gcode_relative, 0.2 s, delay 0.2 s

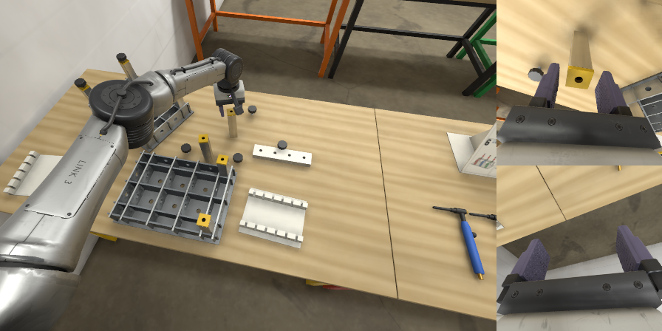R 480 -450 310, 0 0 -100, 0 -100 0, 94. L 705 299 144, 0 0 -100, -53 85 0, 52. Base. Head 23 60. Camera 221 26 709, 46 19 -87, 39 -92 0

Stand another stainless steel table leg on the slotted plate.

T2 G91 G1 X0.0 Y0.1 Z-9.4
